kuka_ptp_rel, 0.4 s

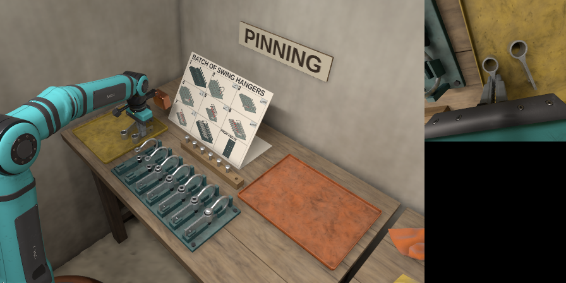R joints -37 11 101 0 68 23, 610 411 29, 0 0 -100, -24 97 0, 4. Base. Camera 258 -609 900, 42 62 -66, 83 -56 0

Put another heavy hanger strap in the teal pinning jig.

PTP_REL {A1 0.20, A2 -1.28, A3 -2.40, A4 0.00, A5 3.67, A6 -0.20}
GRIP(0.5)
